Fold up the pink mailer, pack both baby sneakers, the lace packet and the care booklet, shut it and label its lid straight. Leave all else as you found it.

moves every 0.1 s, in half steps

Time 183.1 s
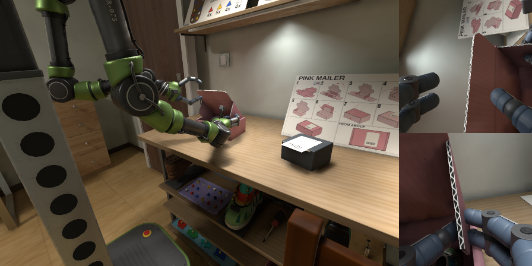C521 R536566467568502574573506432000t500492644i512506645m488507645e454516372 L496529468599505514495600498051t500534645i512466646m488466646e356514449

L515470491566538527500
L518468495564542529500
L524466498562544529500
L526466500560546531500
L528466500558550531500
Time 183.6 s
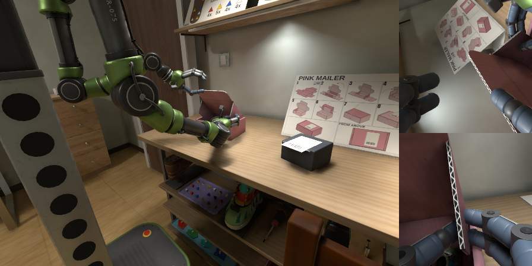C521 R536566467568502574573506432000t500492644i512506645m488507645e454516372 L500523466596526489482585549051t500534645i512466646m488466646e368515450

L530466502554552530500
L532470505552554530500
L532476507552556530500
L531482509552558530500
L529490512550558530500
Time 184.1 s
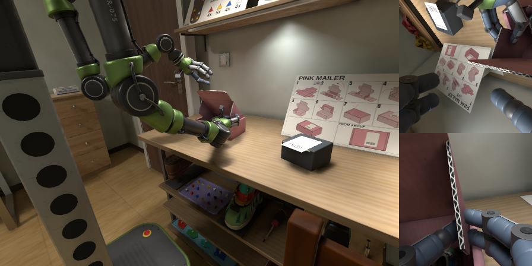C521 R536566467568502574573507432000t500492644i512506645m488507645e454516372 L507517467576556468495554584051t500534645i512466646m488466646e389515454

L529496516550558530500
L530502522550558530500
L530506526552556530500
L530508530552556532500
L529510534552556532500
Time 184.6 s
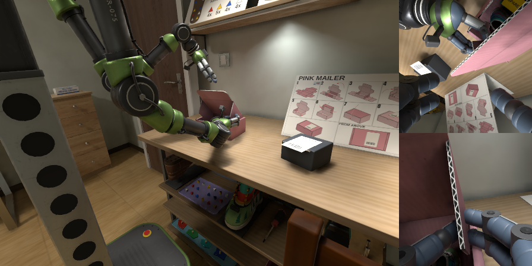C521 R536566467568502574573507432000t500492644i512506645m488507645e454516372 L513518471548581467523524594051t500534645i512466646m488466646e409510458

L531508539552556532500
L531508541552554532500
L529508542552552532500
L525514542548550532500
L516532529536540525500
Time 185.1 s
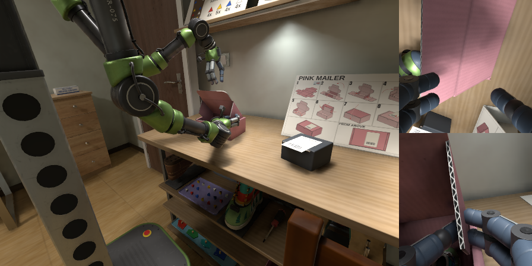C521 R536566467568502574573507432000t500492644i512506645m488507645e454516372 L519522482512599493562498578051t500534645i512466646m488466646e424502459

L507548517525526516500
L500540506513514509500
Ri500486493m500489496 L496520502
hold
hold
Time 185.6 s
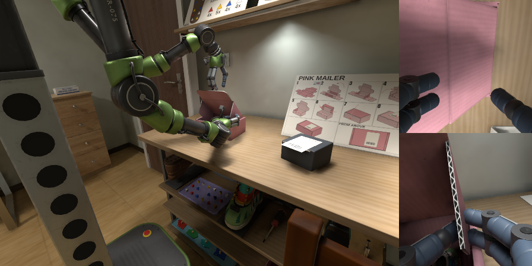C521 R536566467568502574573507432000t500492644i512506645m488507645e454516372 L520528484503600503572495569051t500534645i512466646m488466646e425502458

L498500500
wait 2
R498504500 L481508488504492496500
L464518475507486493500
L457526466511486489500
R498504500 L464528469513490487500
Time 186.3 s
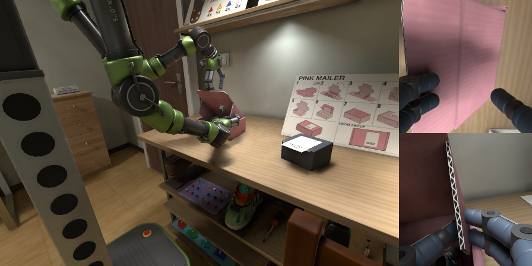C521 R536566467568502574573507432000t500492644i512506645m488507646e454516372 L516531481507600507567490574051t500534645i512466646m488466646e419505456

L474534474513494489500
L478544478513498489500i500500501
L485552485513500489500i500499501
L491556491513500489500m500498501
L498554500513500491500i500498501
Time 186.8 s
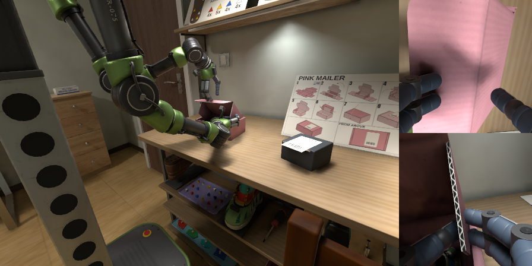C521 R536566467568502574573506432000t500492644i512506645m488507646e454516372 L512540477515597517564477574049t500534645i512468646m488468646e408510452

L504552506511500493500m500497501
L509546513506502494500i500497501
L513542517504502494500
L515534519502500498500m500497501
Ri500485492 L515528519498500502500m500499500
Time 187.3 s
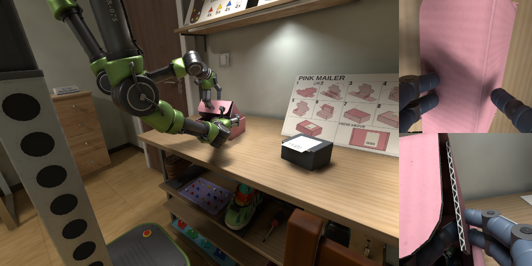C521 R536566467568502574573506432000t500492644i512506645m488507646e454516372 L514549479519596522563471572052t500534645i512465647m488465647e407511452

L513518517494500506500
L509512515489498509500m500501500
L505508508491498507500
Li500501500m500502500
Li500502500
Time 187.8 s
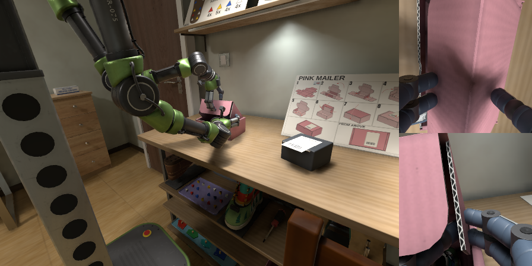C521 R536566467568502574573506432000t500492644i512506645m488507646e454516372 L516552482514598517564478574052t500534645i512465647m488465647e411509454

Lm500503500
Li500502500
Rt500513493i500489494m500491496 L500500502t500496500i500501500m500501500
R498500500t500505498i500496498m500497499 L504500506
R496498498t500499500i500501500m500501500 L507498511500498498500t500495500m500499500
R491498491t500498500i500502500m500502500 L507498511t500496500
R481500480t500497500i500503500m500504500 Lt500496499i500505499m500505499
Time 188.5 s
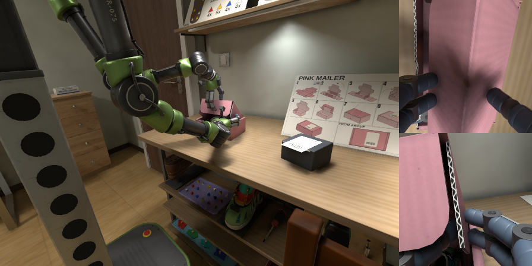C521 R536566467568502574573507432000t500490645i512507646m488508646e454516372 L517552483514598516563478574048t500530645i512464647m488464647e412509454

R465500461500498500500t500497500i500504500m500504500 Lt500497499i500506499
R448500442500496500500t500495500i500507500m500506500 Lt500497499i500506499m500507499
R440498423i500506501m500506501
R445496409504500498500t500497501i500505501m500505500 Lt500496500m500504500
R468486403504506498500t500498501m500502500 L496502498504500498500t500496499m500504500
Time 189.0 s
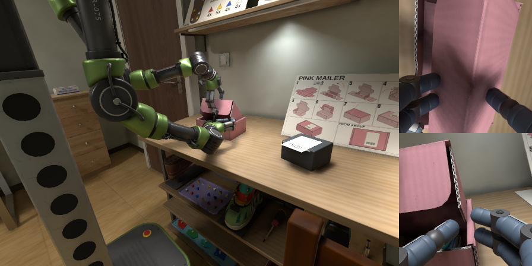C521 R526566453567502574574507433014t500485645i512514646m488516647e441515364 L517551483514598517563478574044t500529645i512467646m488467646e412509454

R494476401504512496500 L494508496506500494500t500495499i500503500
R521466411504516496500m500499500 L491514489513500489500
R534462424504516494500 L487520487517500485500
R530470452 L485524485522502482500
L485528485524502482500
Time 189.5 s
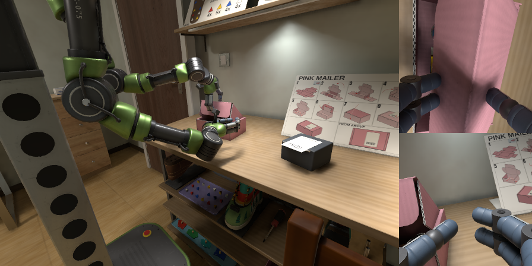C521 R529559435573498568568507427015t500483646i512515646m488516646e431514363 L516554482522594526561466571043t500529645i512468646m488467646e406511452

R504494494500502498500 L485530485524502482500
L487528487522500482500
L489524489517500483500
L493520491513500487500
L494514494509500491500
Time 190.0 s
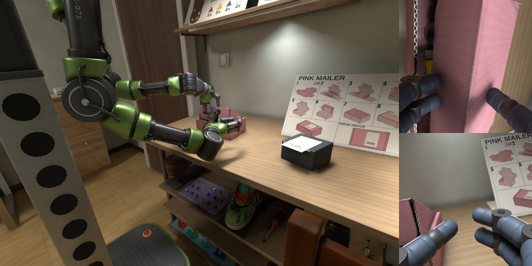C521 R530559434574498567567507426015t500483646i512515646m488516646e431514363 L514559479534585540556448565043t500529645i512468646m488467646e399513450

L496510496507500493500
hold
hold
hold
L489510491498502506500t500496500m500502500
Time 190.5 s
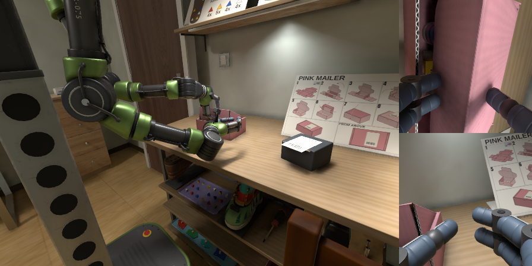C521 R530559434574498567567507426015t500483646i512515646m488516646e431514363 L514560479536583542554444563043t500529645i512468646m488467646e398513450

L481516482493504509500t500499500i500501500m500501500
L481514480487504515500t500501500i500499500m500499500
L487508487481502515500t500501499i500498500m500498500
L491504491476498518500t500501499i500497500m500497500
L493508493476498518500t500501500i500496500m500496500
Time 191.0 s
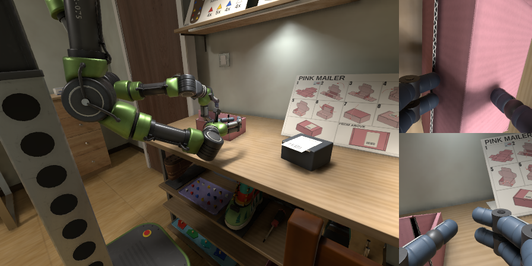C521 R530559434574498567567507426015t500483646i512515646m488516646e431514363 L511563476529590532560457567051t500534645i512466647m488465647e398513450

L493512491476498520500t500507500i500494500m500494500
L493518491476500520500t500507500m500496500
L493522493480500519500t500507500
L492524495483502515500t500505500
L494522498487502511500t500504501
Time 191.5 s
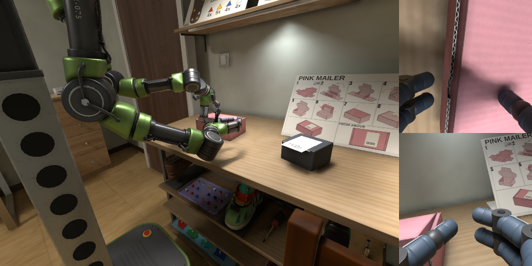C521 R530559434574498567567507426015t500483646i512515646m488516646e431514363 L509567474515597518564477573064t500542645i512460647m488460647e403512451

L494520500491502507500
L496514500494502506500t500501501
L498510502
Lt500499500
Lt500498500
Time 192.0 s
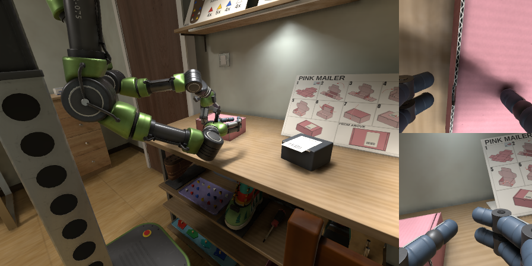C521 R530559434574498567567507426015t500483646i512515646m488516646e431514363 L509569474512598513566482573066t500544646i512460647m488460647e404511452

hold
Lt500497500
Lt500497500
R500498498498500498500t500498500i500502500m500501500 L498502500t500496500
R507500489489502491500 L498486500500500500500
R514502477475502482500t500499500i500501500 L500464500498498498500t500496501
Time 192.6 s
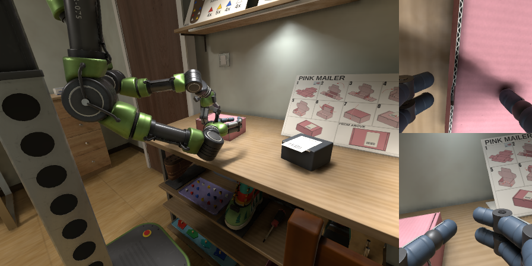C521 R530559434574498567567506426017t500483646i512516646m488516646e431514364 L509569474512598513566482573065t500543645i512460647m488460647e404512452

R523506466462502473500 L511444493493492491500
R532508456452502468500 L519436483481482484500t500501500
R536510451445502465500 L534442473468470475500
R540510447441502465500 L547448466455460466500
R541508441441502465500 L561456463443450459500
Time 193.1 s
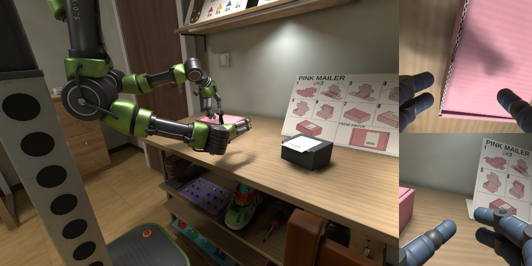C521 R538561424575504566562462432018t500482646i512517646m488517646e430514366 L515557469525597500551487585063t500541646i512460647m488460647e406511452

R541506437440502467500 L567460463435444457500
R540504431438504467500 L571460470431440454500
R540500427438504467500 L570458477431438456500
R538496421438504469500 L569456489431436458500
R539494417438502469500 L566452499431434460500
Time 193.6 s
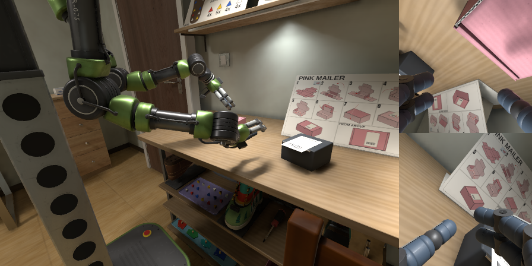C521 R547562408578514561546421459018t500482646i512517646m488517646e429514369 L532548463561575474509526596064t500541645i512460647m488460647e410510454

R539492413438504469500 L561450511431432460500
R537490413440504469500 L557450521431430462500
R533488418448504472500 L549452534428430466500
R526490428454502476500 L545454542428430468500
R521492439464502479500 L536458547432432472500
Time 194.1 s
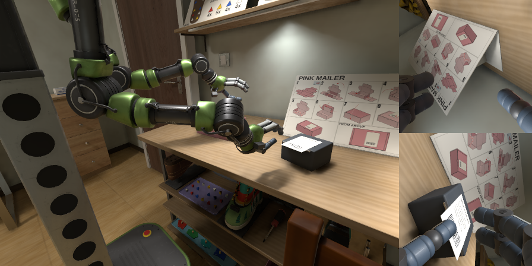C521 R556561389583520552526403497018t500482646i512517646m488517646e430514371 L546536468590540485478574564064t500541645i512460647m488460647e413508456

R516496451471502484500 L528464548438436475500
R509498469483502489500 L516474545447448480500
R503498486490500495500 L509484535461460485500
L504490520477478492500
hold
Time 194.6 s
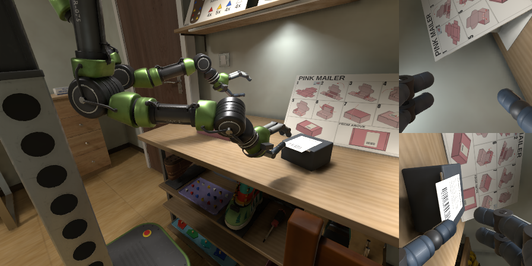C521 R558560383585521549518402511018t500482646i512517646m488517646e431514372 L550531477596526508473594522064t500541645i512460647m488460647e416507457

L498496504
hold
hold
hold
hold
R509528509500502500500
